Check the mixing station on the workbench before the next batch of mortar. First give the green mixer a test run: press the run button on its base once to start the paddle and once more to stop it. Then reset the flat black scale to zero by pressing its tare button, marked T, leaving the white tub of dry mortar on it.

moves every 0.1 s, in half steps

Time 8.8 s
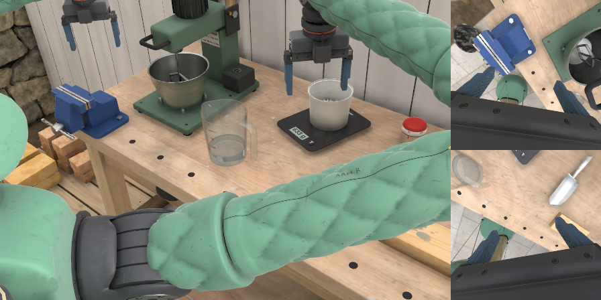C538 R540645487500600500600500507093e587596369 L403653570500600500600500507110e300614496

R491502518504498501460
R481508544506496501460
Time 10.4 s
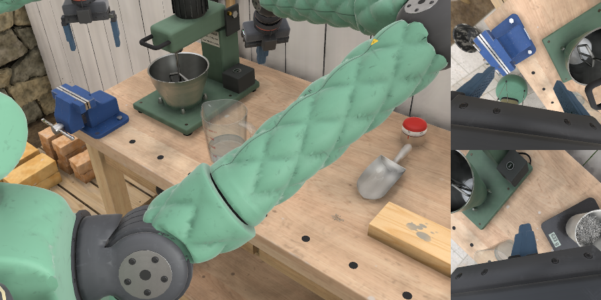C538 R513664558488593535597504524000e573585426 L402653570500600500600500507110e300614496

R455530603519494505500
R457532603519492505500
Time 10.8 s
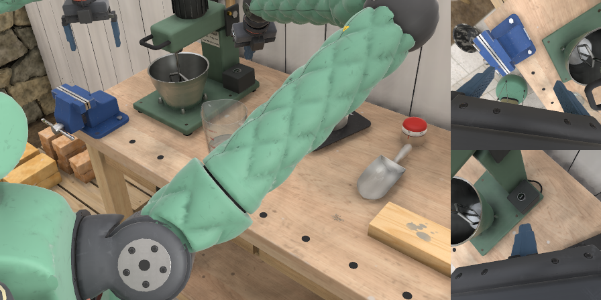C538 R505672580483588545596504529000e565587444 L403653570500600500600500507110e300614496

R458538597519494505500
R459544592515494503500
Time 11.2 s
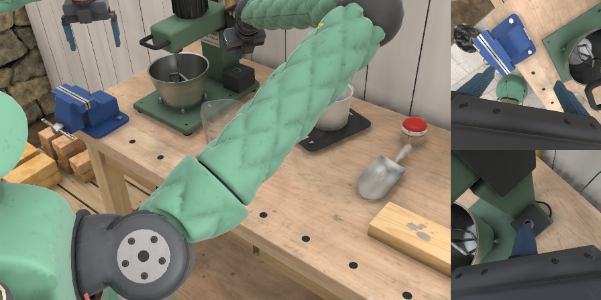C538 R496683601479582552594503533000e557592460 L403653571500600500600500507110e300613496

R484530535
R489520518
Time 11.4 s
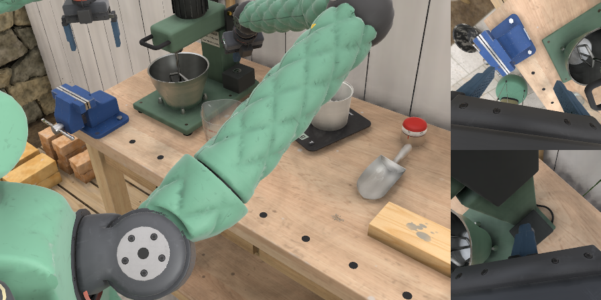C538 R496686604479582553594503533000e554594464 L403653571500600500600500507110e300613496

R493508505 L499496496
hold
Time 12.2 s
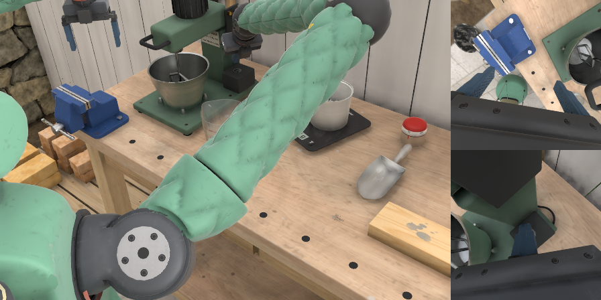C538 R495687605478582553594503533000e553595466 L403653570500600500600500507110e300613496

hold
hold
hold
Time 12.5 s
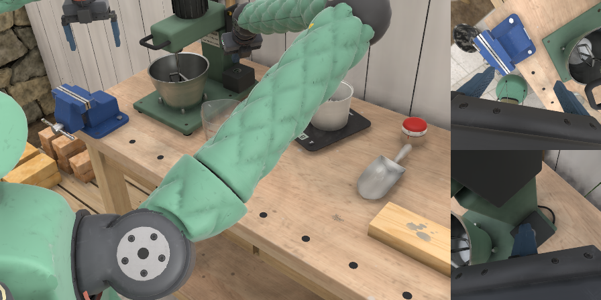C538 R495687605478582553594503533000e553595465 L403653570500600500600500507110e300613496

R499506496
R499516494
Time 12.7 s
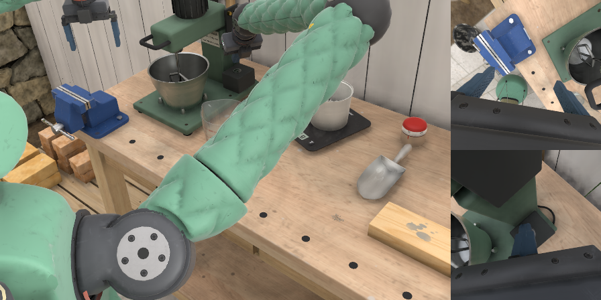C538 R495688605478582553594503533000e553595466 L403653570500600500600500507110e300613496

R499522494
R499522496
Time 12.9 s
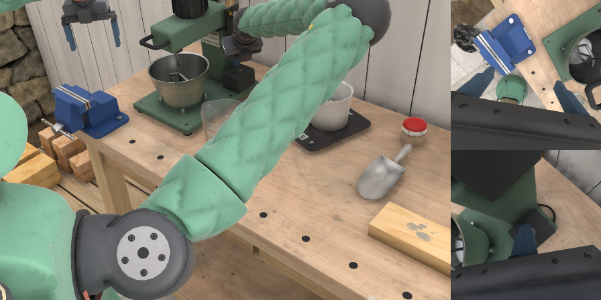C538 R495691605478582553594503533000e553596466 L403653570500600500600500507110e300613496

R499518496
R499512496
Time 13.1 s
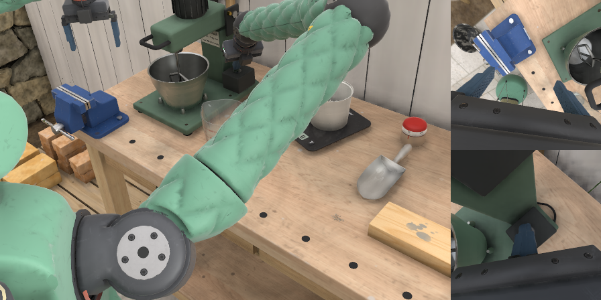C538 R495693605478582553594503533000e553597467 L403653570500600500600500507110e300613496

R497508496
R497508496
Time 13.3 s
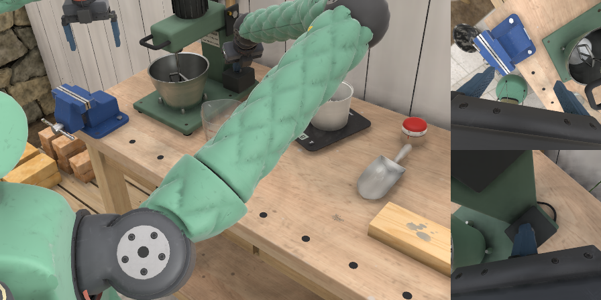C538 R495694604478582553594503533000e553597467 L403653570500600500600500507110e300613496

hold
hold
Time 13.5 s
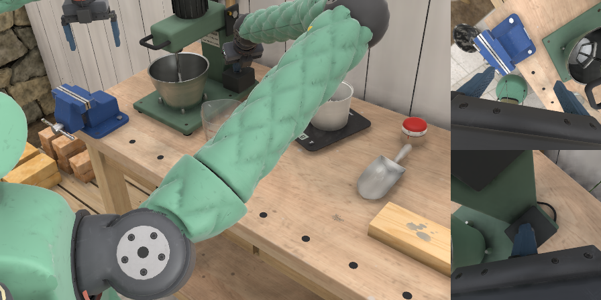C538 R495694604478582554594503533000e553597467 L403653570500600500600500507110e300613496

R497498496
R497490496
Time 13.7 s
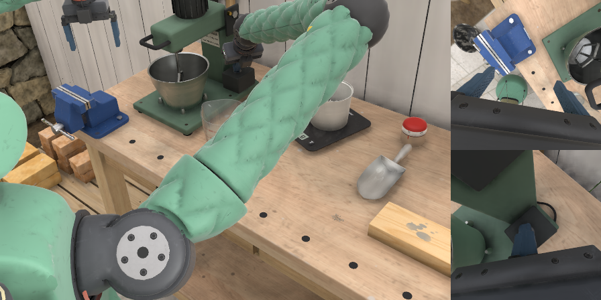C538 R495694604479582554594503533000e553597467 L403653570500600500600500507110e300613496

R497480496e488504514
R497472496e490502512
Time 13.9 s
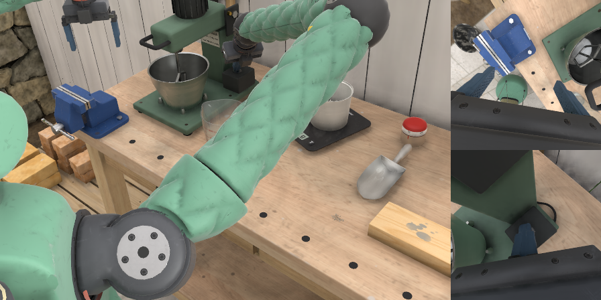C538 R495693605478582553594503533000e553596467 L403654571500600500600500507110e300613496

R497474496e492508514
R497482496e495514515
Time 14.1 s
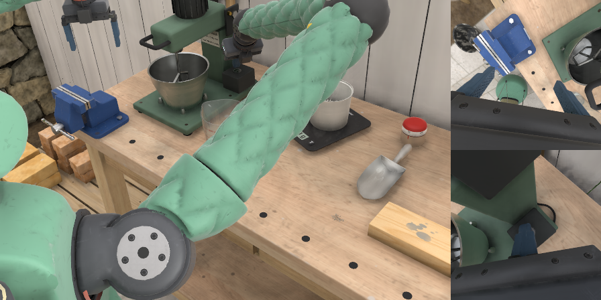C538 R495691604478582553594503533000e553595466 L403653570500600500600500507110e300613496

R500490498e493516517
R500494498e493516517
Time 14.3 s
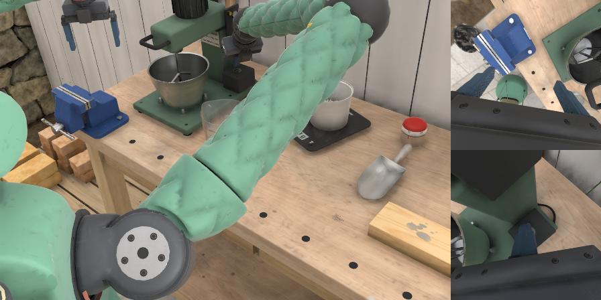C538 R495690604478582553594503533000e553595466 L403653570500600500600500507110e300613496

Re493518517
hold
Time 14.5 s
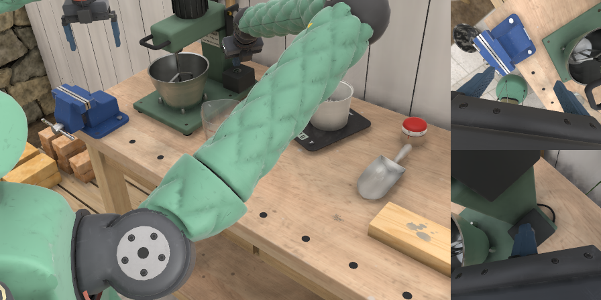C538 R495690604478582553594503533000e553595466 L403653570500600500600500507110e300613496

hold
hold
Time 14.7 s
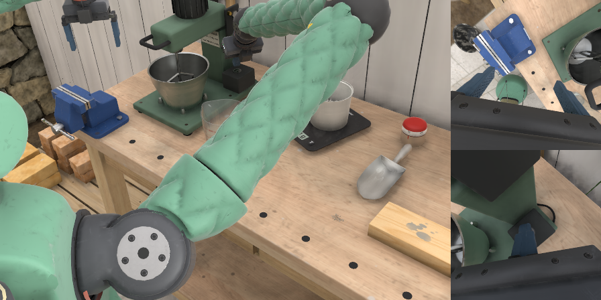C538 R495690604478582553594503533000e553595466 L403653570500600500600500507110e300613496

hold
R495496497
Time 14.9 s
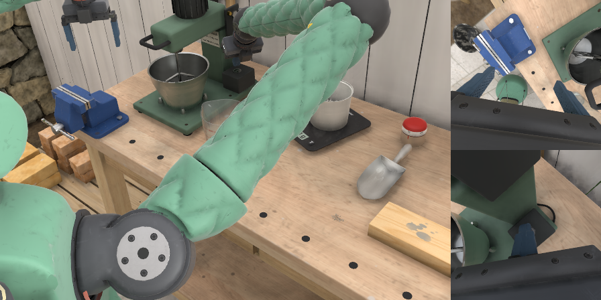C538 R495690604478582553594503533000e553595466 L403653570500600500600500507110e300613496

hold
hold
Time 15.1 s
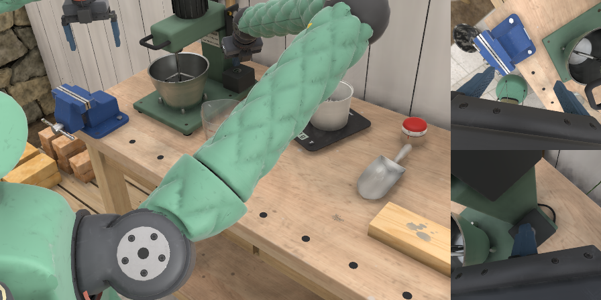C538 R495690604478582553594503533000e553595466 L403653570500600500600500507110e300613496

hold
hold
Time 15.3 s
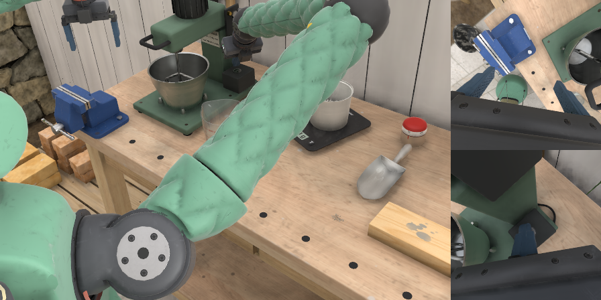C538 R495690604478582553594503533000e553595466 L403653570500600500600500507110e300613496

hold
hold
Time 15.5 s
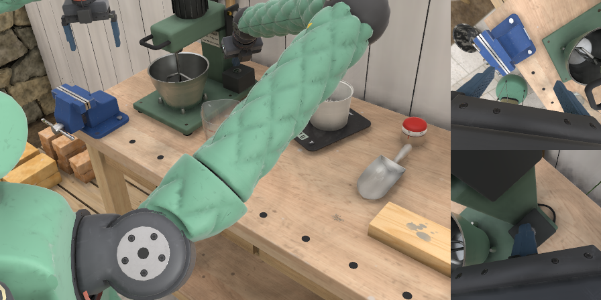C538 R495690604478582553594503533000e553595466 L403653570500600500600500507110e300613496

R500500498
R500506498
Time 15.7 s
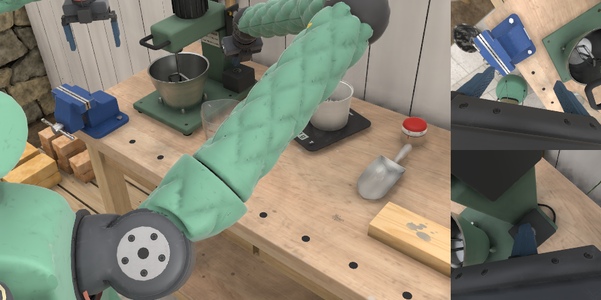C538 R495690604478582553594503533000e553595466 L403653570500600500600500507110e300613496

R499510496
R497510496
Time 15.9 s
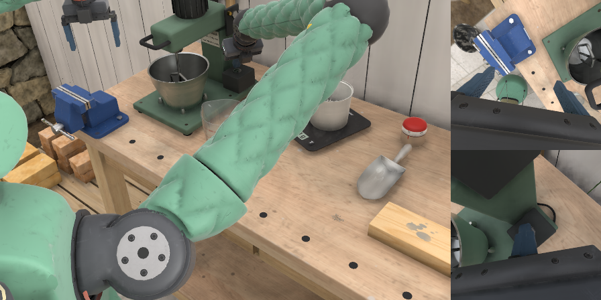C538 R495692604478582553594503533000e553595466 L403653570500600500600500507110e300613496

R497508496
R498508498
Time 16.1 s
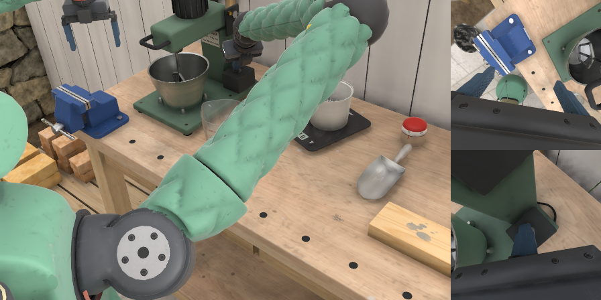C538 R495693604478582553594503533000e553596467 L403653570500600500600500507110e300613496

R498508498
R498506498
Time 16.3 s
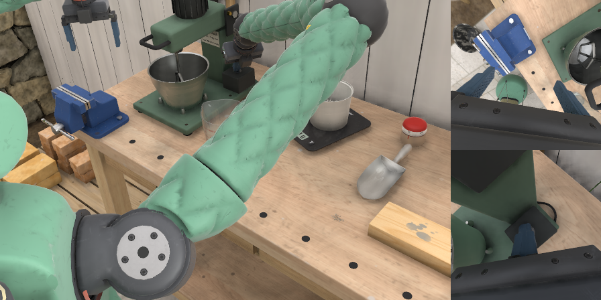C538 R495694605478582553594503533000e553596467 L403653570500600500600500507110e300613496

R497504496
hold
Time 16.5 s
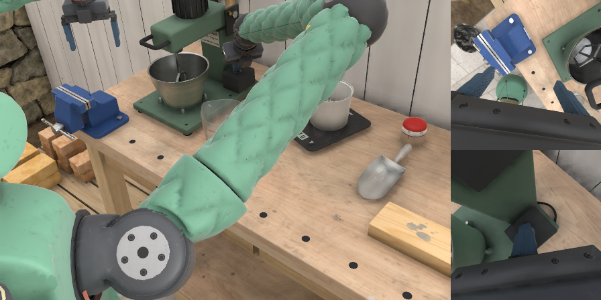C538 R495694605478582554594503533000e553596467 L403653570500600500600500507110e300613496

hold
R499502496
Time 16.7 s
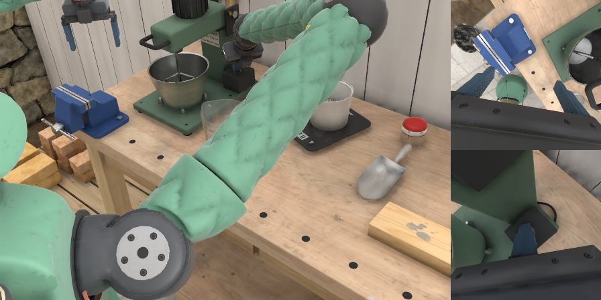C538 R495694605478582554594503533000e553596467 L403653570500600500600500507110e300613496

R504494487
R510484476
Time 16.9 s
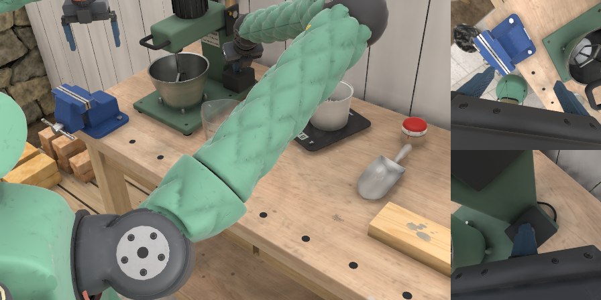C538 R495694604478582553594503533000e553596467 L402653570500600500600500507110e300613496

R527472448498502498500 L499496496
R543466423498506498500
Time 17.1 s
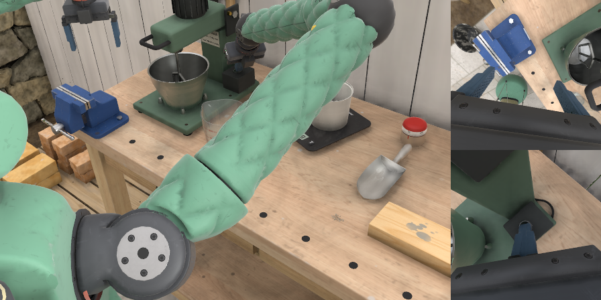C538 R498692600479582553594503533000e556595462 L403654571500600500600500507110e300613496

R556470403496508499500
R560480400494510499500
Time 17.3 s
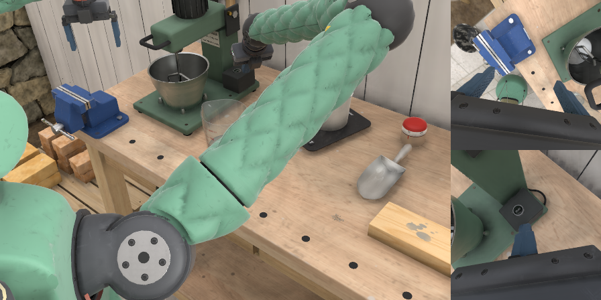C538 R502690593480582553595503531000e562592453 L403653570500600500600500507110e300613496

R562490400491510497500 L498498498
R562496402489512498500e541500434
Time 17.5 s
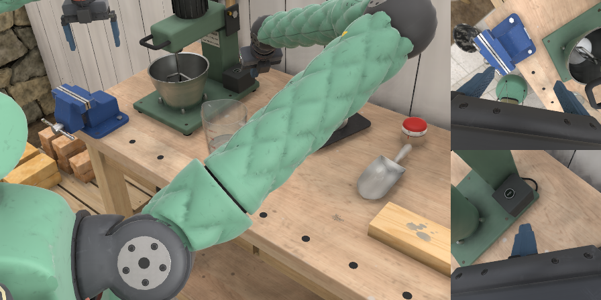C538 R510688580483584552596503527000e567591444 L403653570500600500600500507110e300613496

R562502400489512498500
R560502402491512497500
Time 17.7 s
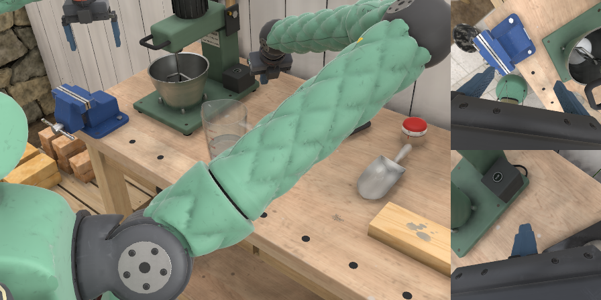C538 R516689570485586550597504522000e572591435 L403653570500600500600500507110e300614496

R564506399491512497500
R564508401491510497500 L497496496
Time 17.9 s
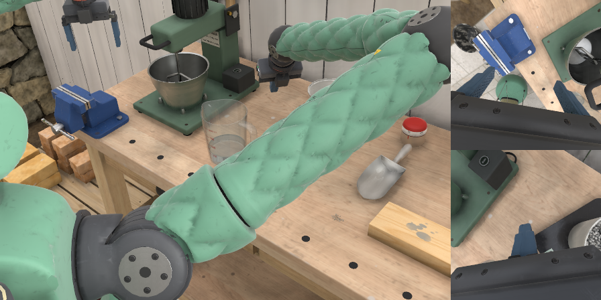C538 R523689560488587548598504518000e578593425 L403653570500600500600500507110e300614496

R561514406491510497500e540532430
R559516408491510497500e535532433
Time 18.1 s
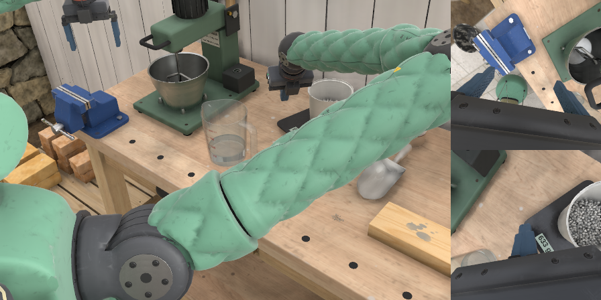C538 R528691553489588547599504516000e583597416 L403653570500600500600500507110e300614496

R559524410491512497500e529528434
R556532415491510497500e513502447
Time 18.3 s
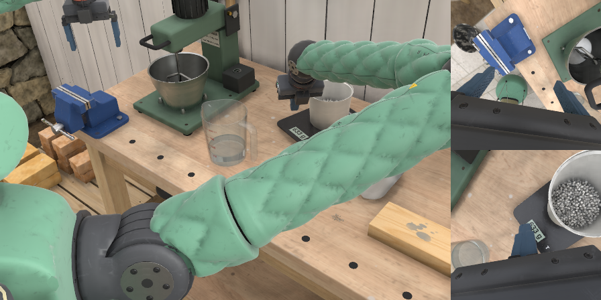C538 R535694542492589544599504511000e587600407 L403653570500600500600500507110e300614496

R548540427494508499500e506494462
R536538449
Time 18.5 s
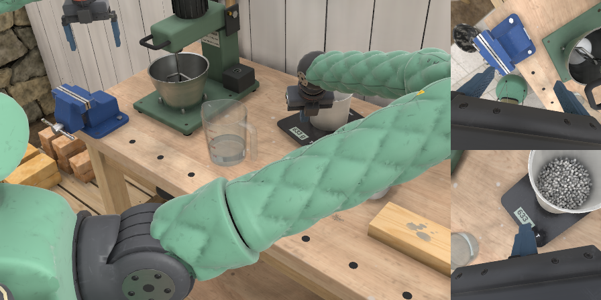C538 R541698534493590543600504508000e587599401 L403653570500600500600500507110e300614496

R523536470
R510526488
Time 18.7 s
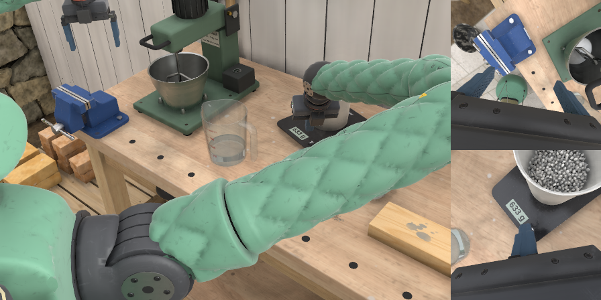C538 R543701531493590542600504507000e588599399 L402653570500600500600500507110e300614496

R503512495
R500502498
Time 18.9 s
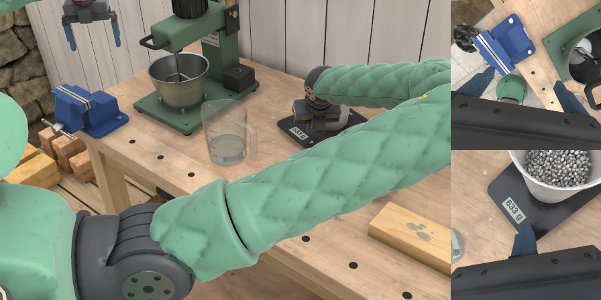C538 R544704531493591542600504507000e588600399 L403653570500600500600500507110e301614496

hold
R497496496
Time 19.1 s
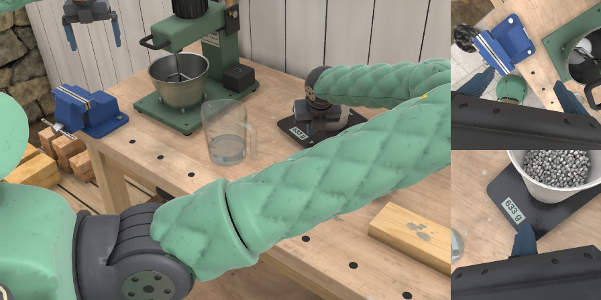C538 R544704531494591542600504507000e588600399 L403653570500600500600500507110e300614496

hold
R498504498
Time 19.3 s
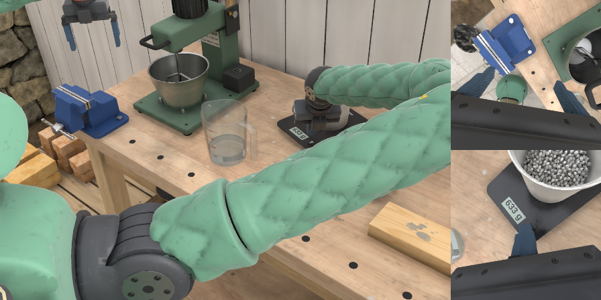C538 R544704530494591542600504507000e588600399 L403653570500600500600500507110e300614496

R498514500
R498520500
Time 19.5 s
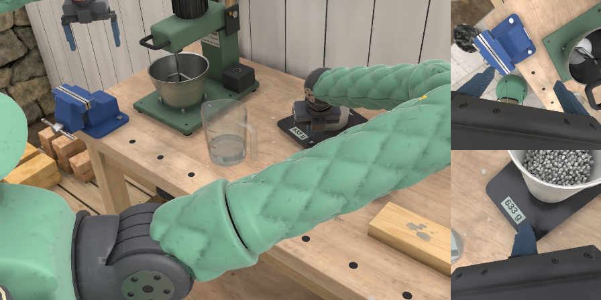C538 R544705531494591542600504507000e588601400 L403653570500600500600500507110e300614496

R500520500
R498516498
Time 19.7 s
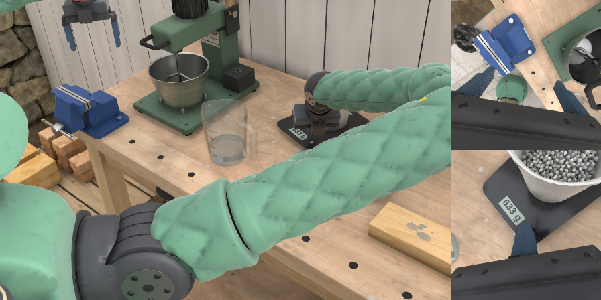C538 R544709531494591542600504507000e589603401 L403653570500600500600500507110e300614496

R497510496e501516520
R497508496e501516520
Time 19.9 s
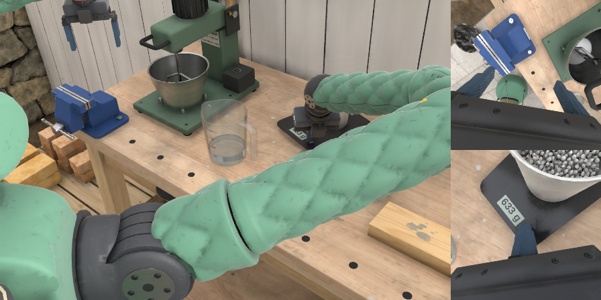C538 R544710531494591542600504507000e589603402 L403653570500600500600500507110e300614496

R497508496
R499506496
